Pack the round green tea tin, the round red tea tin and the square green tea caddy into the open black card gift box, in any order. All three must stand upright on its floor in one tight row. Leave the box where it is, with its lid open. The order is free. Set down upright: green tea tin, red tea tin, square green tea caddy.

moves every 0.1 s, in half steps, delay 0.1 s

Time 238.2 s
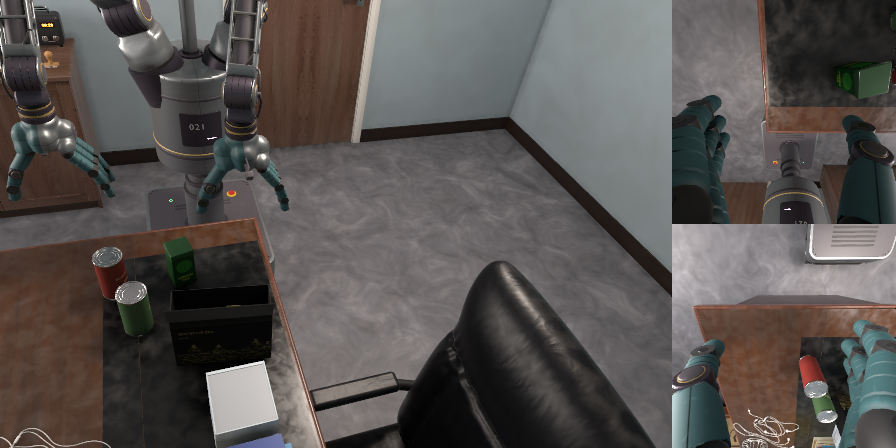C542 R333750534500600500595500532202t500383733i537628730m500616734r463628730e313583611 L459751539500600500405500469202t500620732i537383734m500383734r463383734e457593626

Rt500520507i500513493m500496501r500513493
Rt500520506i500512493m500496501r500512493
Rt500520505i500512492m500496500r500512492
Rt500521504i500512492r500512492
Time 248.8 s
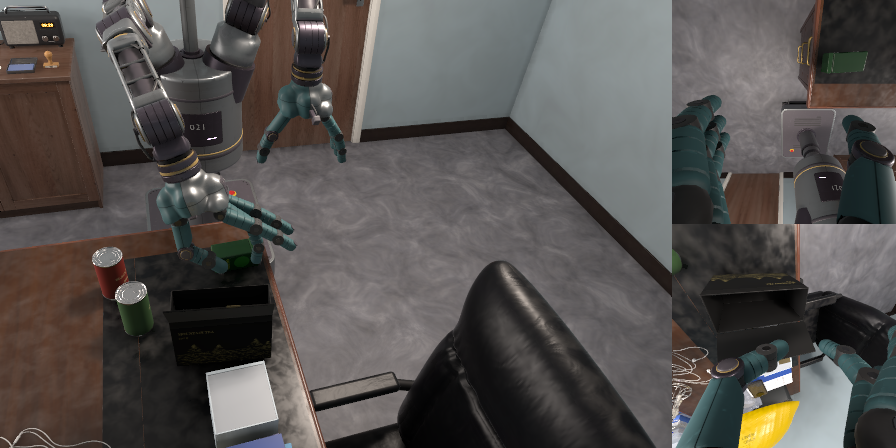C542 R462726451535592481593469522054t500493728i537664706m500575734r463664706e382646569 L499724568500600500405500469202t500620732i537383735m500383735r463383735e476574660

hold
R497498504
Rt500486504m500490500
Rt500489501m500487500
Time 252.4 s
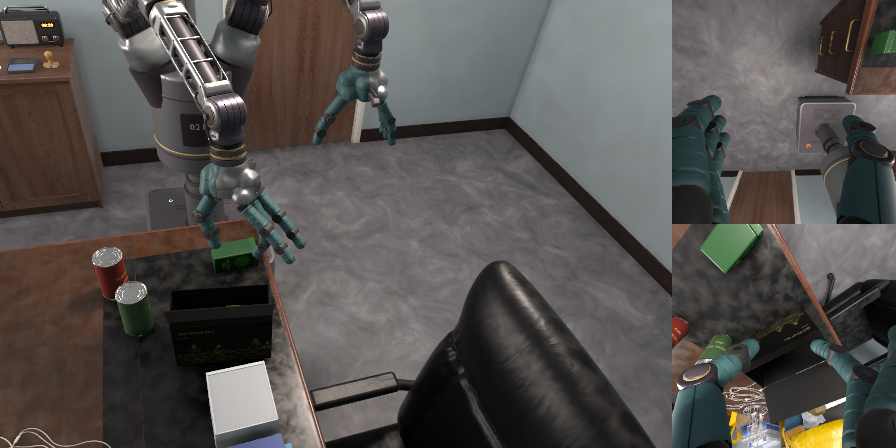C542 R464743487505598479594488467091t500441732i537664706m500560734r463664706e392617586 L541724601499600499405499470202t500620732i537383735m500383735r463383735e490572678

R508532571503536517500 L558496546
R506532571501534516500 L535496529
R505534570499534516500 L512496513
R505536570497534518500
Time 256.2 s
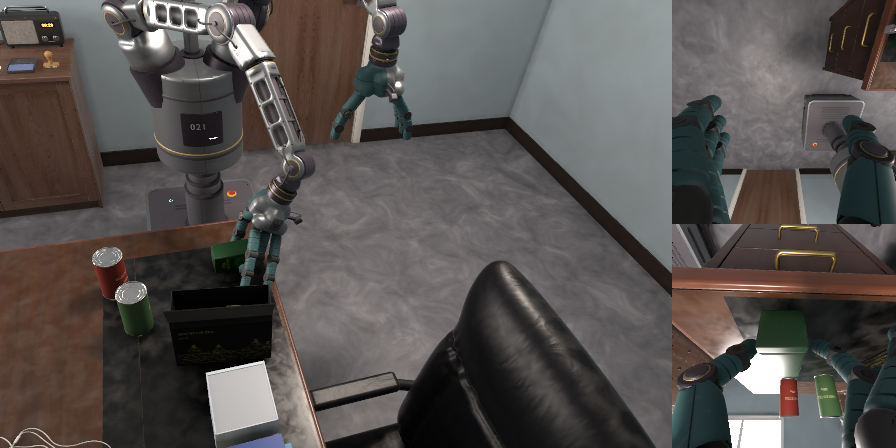C542 R459797531454587482536500407091t500441732i537664706m500560734r463664706e441649612 L553724609500600500405500469202t500620732i537383735m500383735r463383735e493573682

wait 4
Rt500515500m500492501
hold
Rt500515500m500492501
Rt500509499m500491500
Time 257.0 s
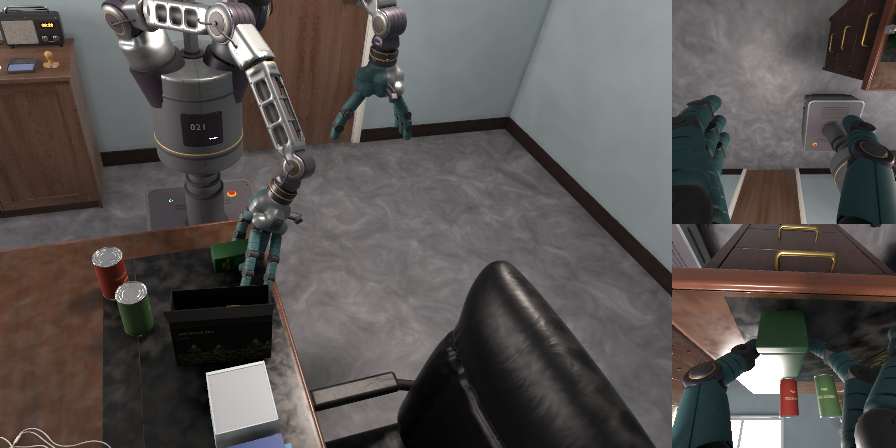C542 R459797531454587482536500407073t500452732i537664706m500553735r463664706e441649612 L553724609500600500405500469202t500620732i537383735m500383735r463383735e493573681

Rt500512499m500491500
Rt500513498m500491500
Rt500513498m500491500
Rm500489499
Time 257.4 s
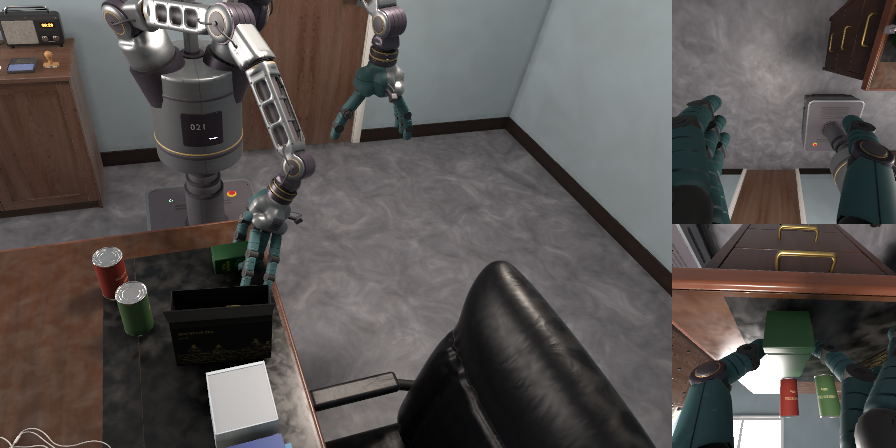C542 R459796531454587482536500407062t500460732i537664706m500550736r463664706e441649612 L553724609500600500405500469202t500620732i537383735m500383735r463383735e493573681

Rt500508498
Rt500505497
Rt500502497
Rt500500497
R498496502
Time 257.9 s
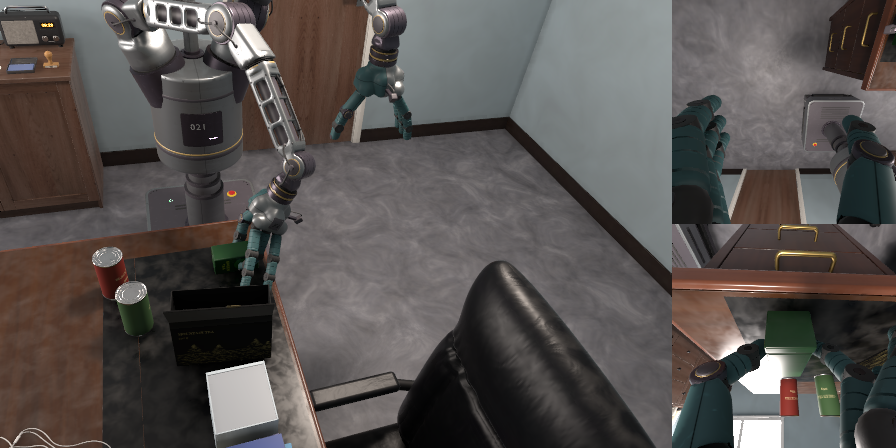C542 R459796531454587482536500407061t500460731i537664706m500549737r463664706e441649612 L553724609500600500405500469202t500620732i537383735m500383735r463383735e493573681

R497490504498500500500
R497484504496502497500
R498476502493506495500
R496474501490508490500
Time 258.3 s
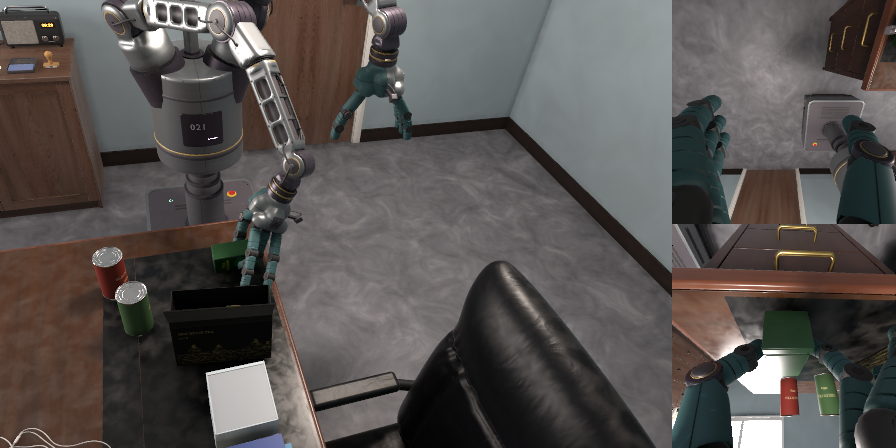C542 R459796532454587481536499407062t500456730i537664706m500546736r463664706e442648613 L553724609500600500405500469202t500620732i537383735m500383735r463383735e493573681

R493472503485512485500
R493472503481514482500
R495472503480518478500
R493474503478518477500
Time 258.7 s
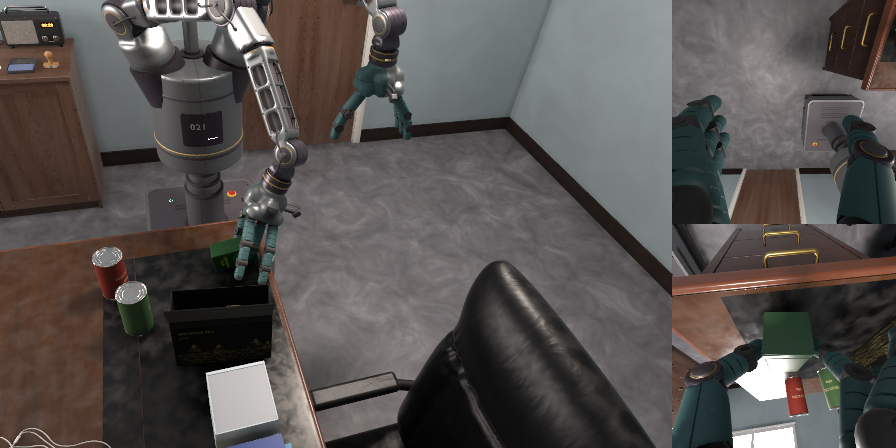C542 R459791531463589474526483405062t500456730i537664706m500546736r463664706e441634620 L553724609500600500405500469202t500620732i537383735m500383735r463383735e493573681

R492474500478518475500
R494474501480518476500
R492474498480520476500
R492474498480520476500
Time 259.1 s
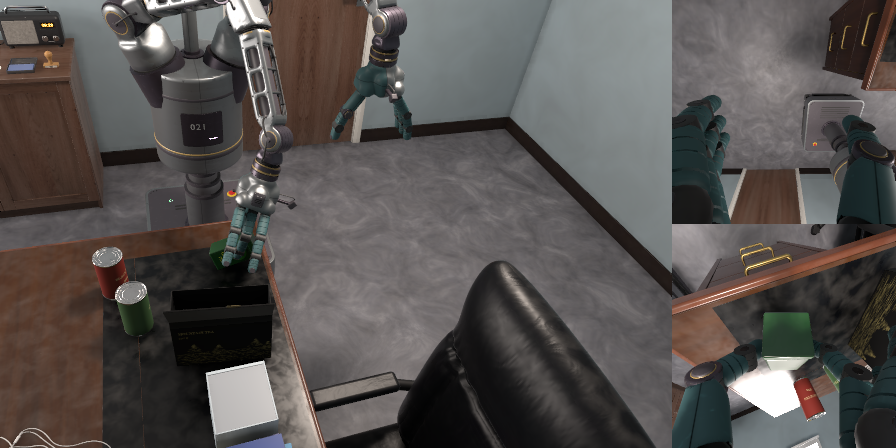C542 R458787531475591466510468406062t500456730i537664706m500546736r463664706e441626626 L553724609500600500405500469202t500620732i537383735m500383735r463383735e494573681

R490476500483518474500
R490476498483518474500
R487476495483518474500
R489478496483518472500
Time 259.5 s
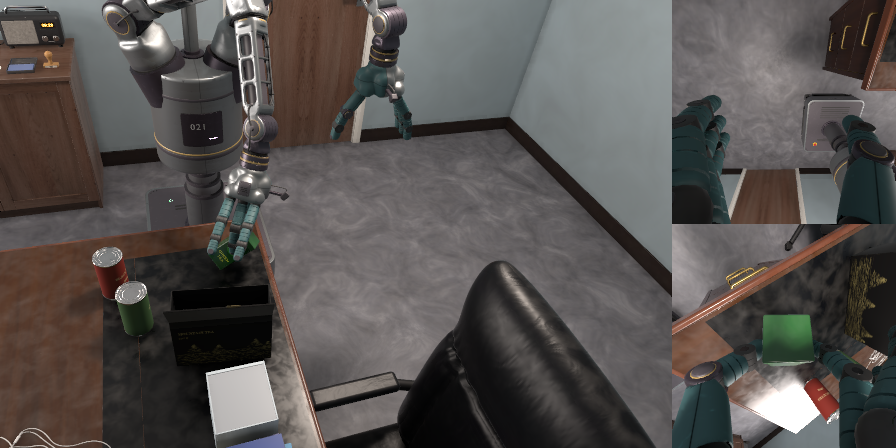C542 R457782530489589456487455412062t500456730i537664706m500546736r463664706e441618636 L553724609500600500405500469202t500620732i537383735m500383735r463383735e494573681

R485480493485518471500
R485482491485518471500
R484484489485518471500
R484488491487516471500
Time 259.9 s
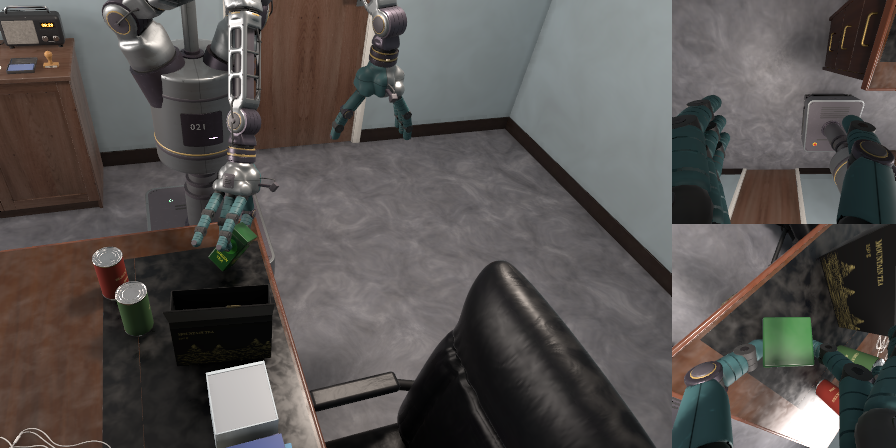C542 R455779528500586448468451419062t500456730i537664706m500546736r463664706e440615638 L553724609500600500405500469202t500620732i537383735m500383735r463383735e494573681

R484490489487516471500
R482492486488516469500
R482494486490516467500
R480496486490516467500e482506458
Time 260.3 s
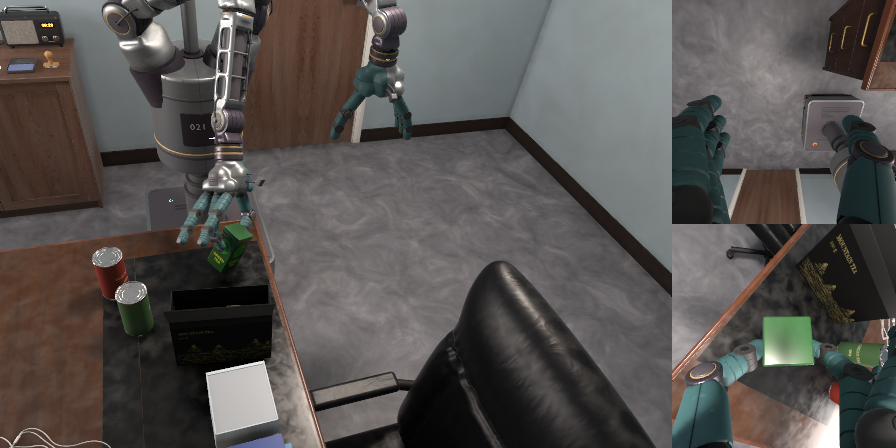C542 R453778524511579440447454429062t500456730i537664706m500546736r463664706e438613636 L553724609500600500405500469202t500620732i537383735m500383735r463383735e494573681

R480498486490514467500
R482500488490514467500
R480500486490514466500
R483500484493512464500
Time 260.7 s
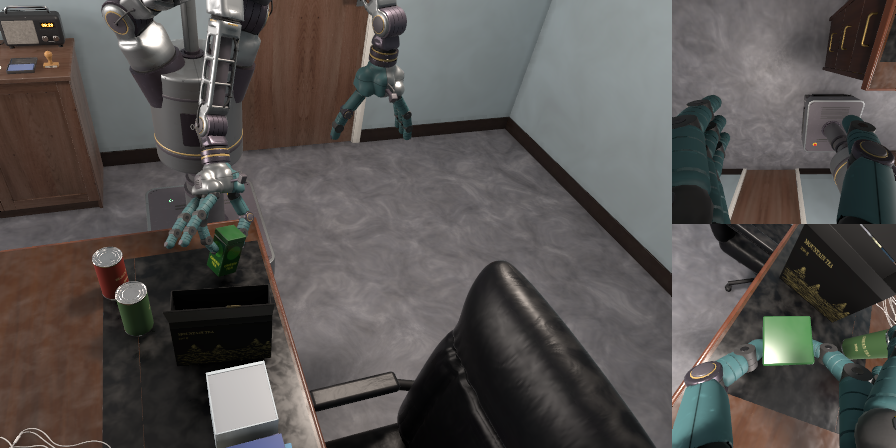C542 R450778521522571433430464438062t500456730i537664706m500546736r463664706e434614626 L553724609500600500405500469202t500620732i537383735m500383735r463383735e494573681

R480502486493510464500
R483500484495510464500e463528430
R484500487494510466500e466532434
R486498487494508468500e464534436
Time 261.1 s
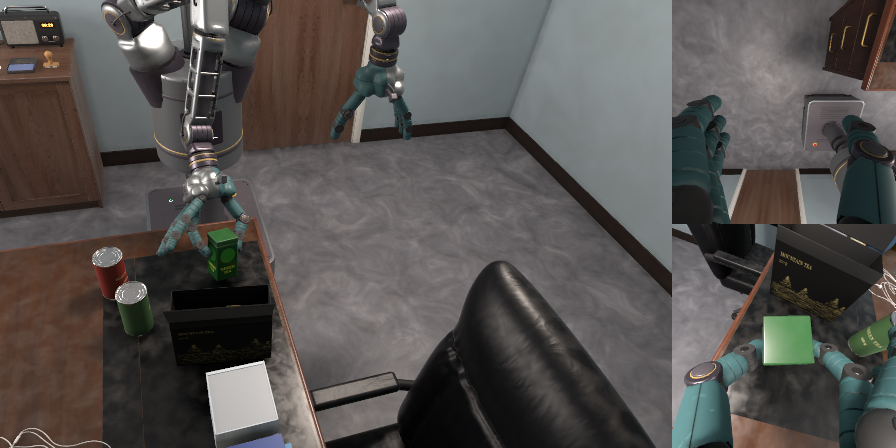C542 R447778517533561428417481447062t500456730i537664706m500546736r463664706e426618612 L552724609500600500405500469202t500620732i537383735m500383735r463383735e494573681

R484500487495506473500e466534442
R484502487498502479500
R484498487499502485500
R488498489
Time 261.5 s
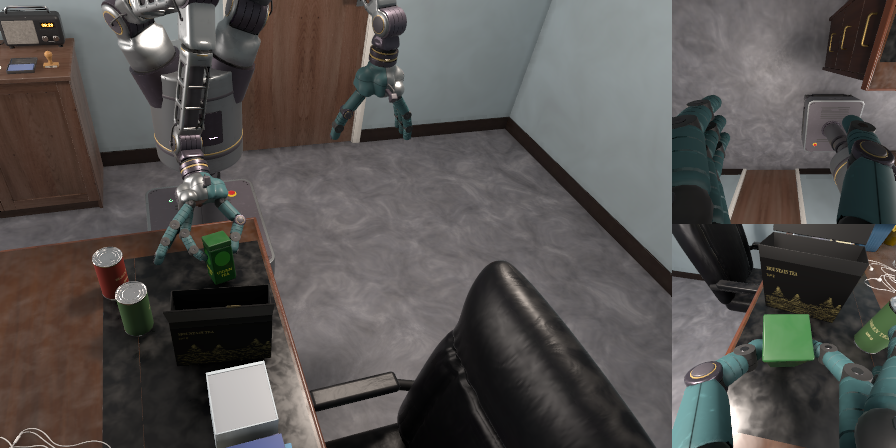C542 R445779514540552424412498452062t500456730i537664706m500546736r463664706e419624600 L553724609500600500405500469202t500620732i537383735m500383735r463383735e494573681

R493496495499500496500
hold
hold
hold
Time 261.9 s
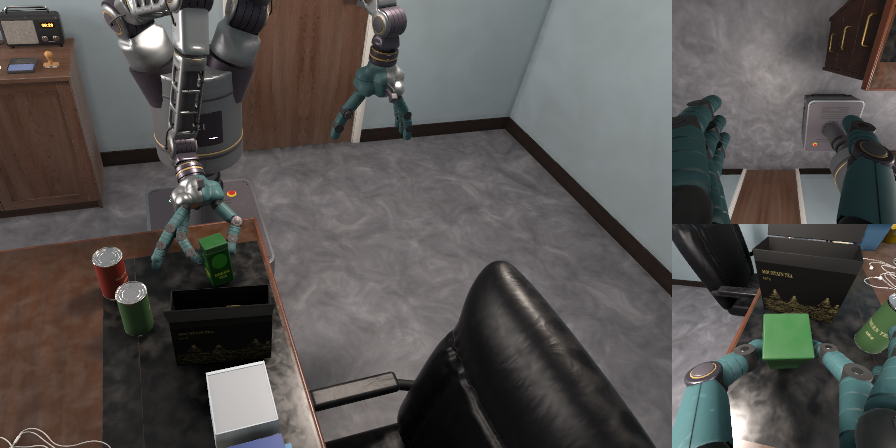C542 R444779512541550424412500452062t500456730i537664706m500546736r463664706e417625598 L553724609500600500405500469202t500620732i537383735m500383735r463383735e494573681

R498498502502500502500
R498500500505500505500
R500502500509500508500
R500502498514500511500
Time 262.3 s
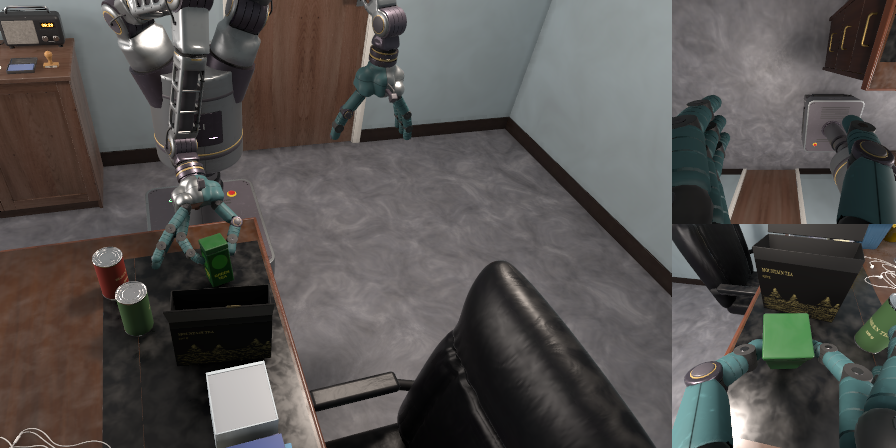C542 R444779512541552425412499452062t500456730i537664706m500546736r463664706e417624598 L553724609500600500405500469202t500620732i537383735m500383735r463383735e494573681

R500504498518500514500
R500504498519500516500e497470518
R500506500516500513500
R500506502511500508500
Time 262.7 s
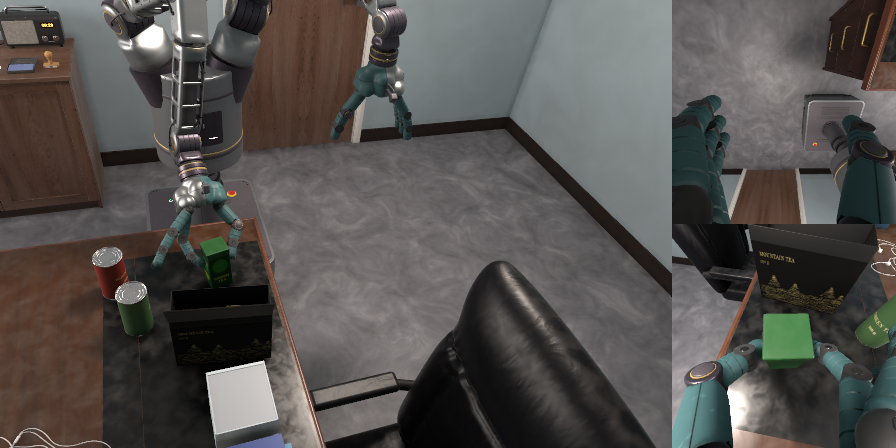C542 R444782512535563431412497452062t500456730i537664706m500546736r463664706e416618601 L553724609500600500405500469202t500620732i537383735m500383735r463383735e494573681

R496510501505500505500
R496510501
hold
R497498504
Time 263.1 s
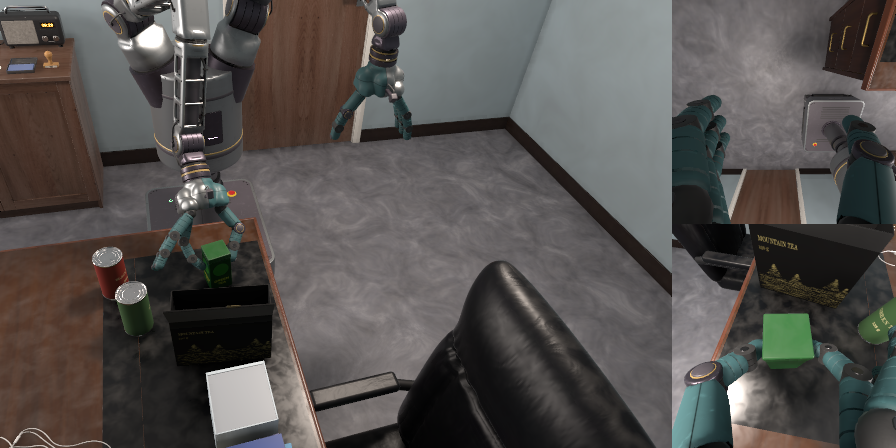C542 R444785512532568435413495452062t500456730i537664706m500546736r463664706e416618601 L553724609500600500405500469202t500620732i537383735m500383735r463383735e494573681

hold
hold
Rt500490500m500510500
Rt500485500
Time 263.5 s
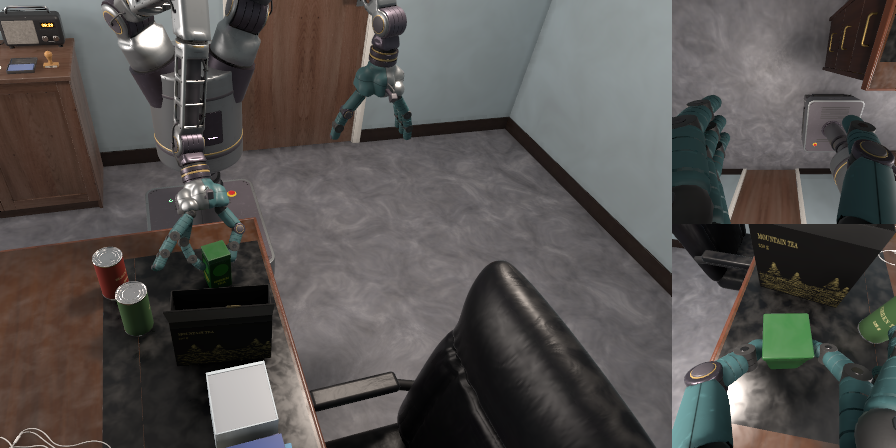C542 R444785512532568434413495452062t500456730i537664706m500546736r463664706e416618601 L553724609500600500405500469202t500620732i537383735m500383735r463383735e494573681

Rt500484500m500511500
R498498502t500491501m500508499
Rt500498501m500503499
Rt500502501
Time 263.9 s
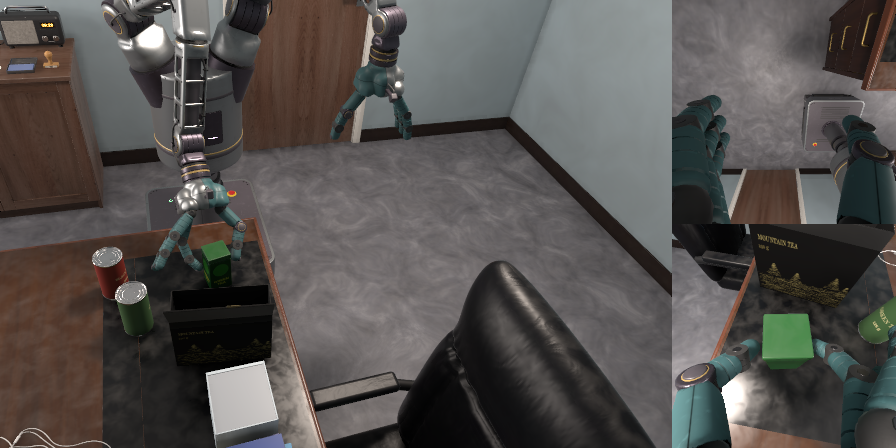C542 R444785512532568434413495452089t500441731i537664706m500558736r463664706e416618601 L553724609500600500405500469202t500620732i537383735m500383735r463383735e494573681

Rt500502501m500499499
hold
hold
R498486500504500501500
R498472500507500504500
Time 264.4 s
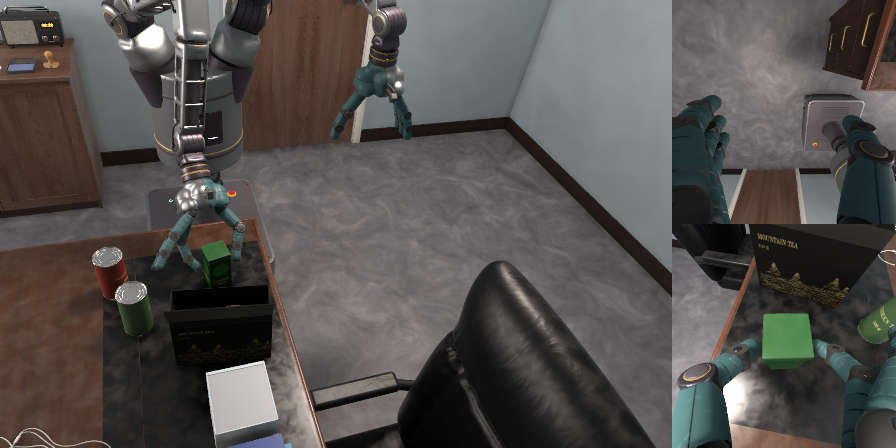C542 R444785512532569435413495452086t500443732i537664706m500557735r463664706e415617601 L553724609500600500405500469202t500620732i537383735m500383735r463383735e494573681

R498456498517500507500
R498448498526500511500
R497440493532500514500
R493438493533500517500
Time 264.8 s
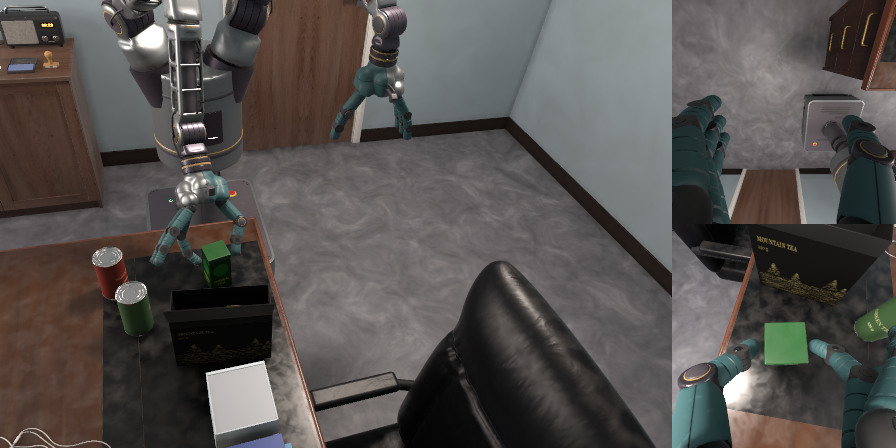C542 R444777512528578444413496451086t500443732i537664706m500557735r463664706e409608603 L553724609500600500405500469202t500620732i537383735m500383735r463383735e494573681

R488442489531498516500
R482450486530498514500
R477466483522498511500
R479478484513498505500
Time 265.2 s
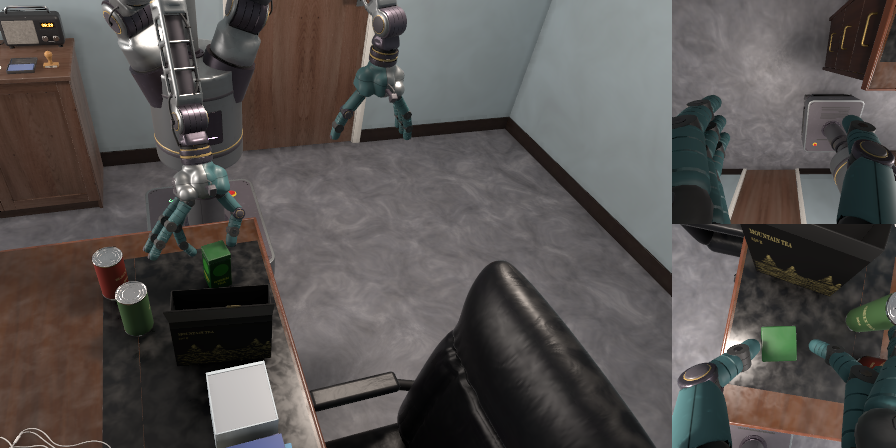C542 R441767510518591461413496451086t500443732i537664706m500557735r463664706e395598603 L553724609500600500405500469202t500620732i537383735m500383735r463383735e494573681

R485490493506498501500
hold
hold
hold
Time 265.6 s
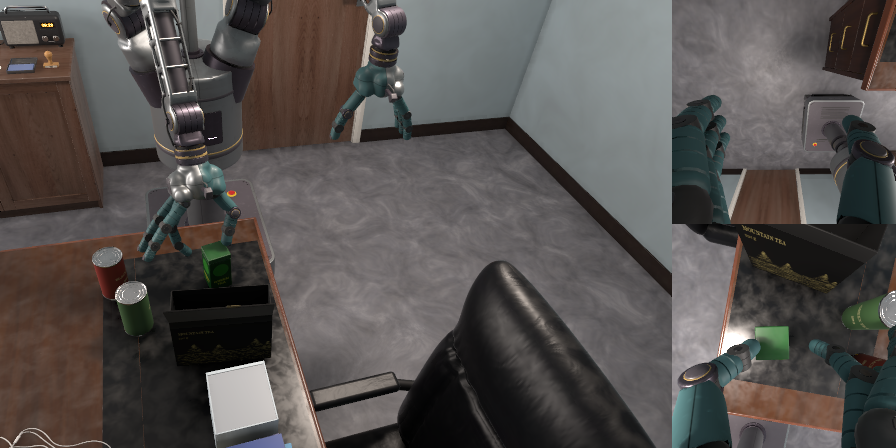C542 R439766508516592465414497450086t500443732i537664706m500557735r463664706e390598600 L553724609500600500405500469202t500620732i537383735m500383735r463383735e494573681

Rt500484500m500492501
hold
Rm500491500
Rt500494500m500491500
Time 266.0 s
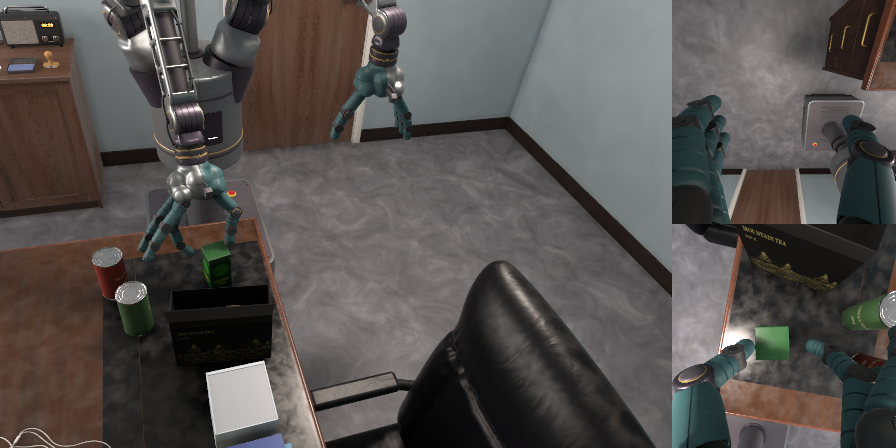C542 R439766508517592465414496450092t500431732i537664706m500551735r463664706e390598600 L553724609500600500405500469202t500620732i537383735m500383735r463383735e494573681

Rm500491500
Rm500491500
Rm500491499
Rm500492499
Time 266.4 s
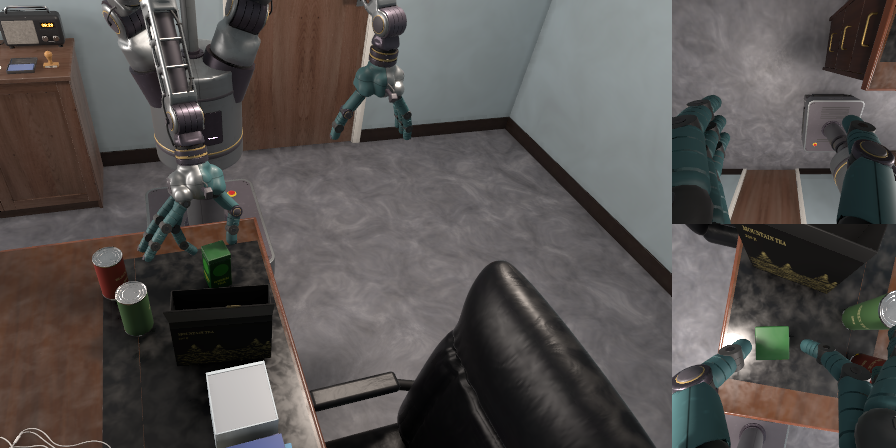C542 R439766508517592465414496450084t500428732i537664706m500540735r463664706e390598600 L553724609500600500405500469202t500620732i537383735m500383735r463383735e494573681

hold
hold
R498506502500502500500
R498518500
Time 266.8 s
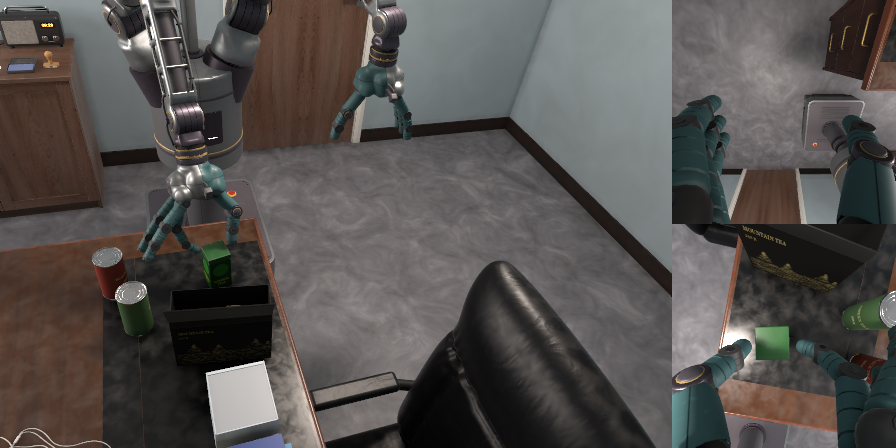C542 R439766508517592465414496450078t500428732i537664706m500534734r463664706e390598600 L553724609500600500405500469202t500620732i537383735m500383735r463383735e494573681

R500528500
R500530498
R498524498
R498516500
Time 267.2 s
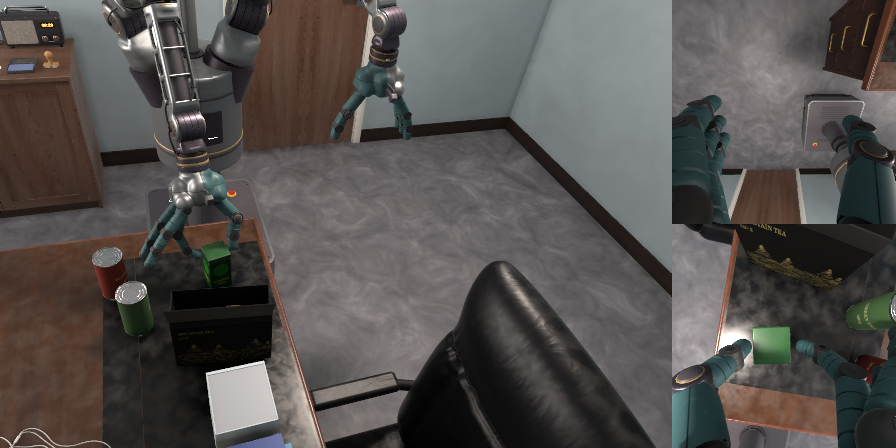C542 R440772508516592465413496450078t500428732i537664706m500534734r463664706e392601598 L553724609500600500405500469202t500620732i537383735m500383735r463383735e494573681

R498506502
hold
R498496502
hold
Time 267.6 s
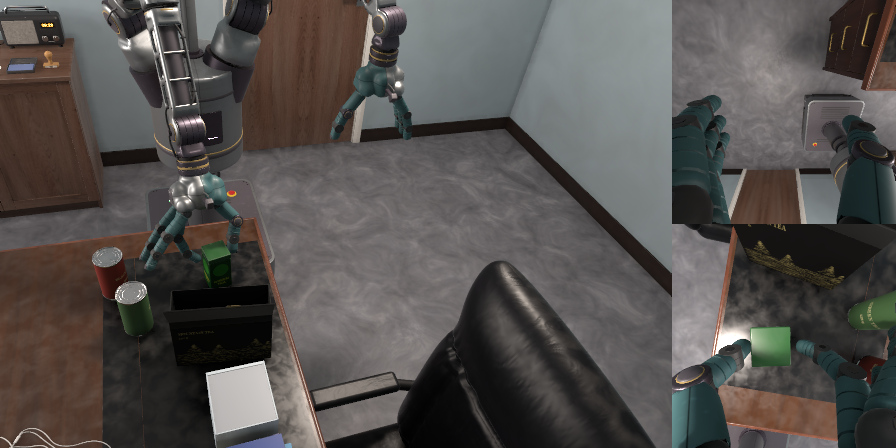C542 R440774508516592465413496450078t500428732i537664706m500534734r463664706e393603596 L553724609500600500405500469202t500620732i537383735m500383735r463383735e494573681

Rt500507500m500495501
hold
Rt500507500m500495501
Rt500507500m500493501
Rt500509499m500493500
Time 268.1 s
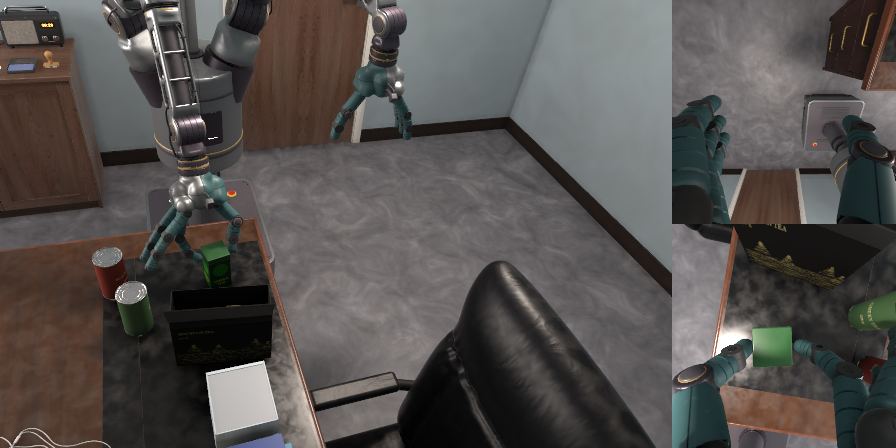C542 R440774508516592465413496450068t500433732i537664706m500529736r463664706e393603596 L553724609500600500405500469202t500620732i537383735m500383735r463383735e494573681

Rt500509499m500492499
Rm500490498
hold
Rt500505500
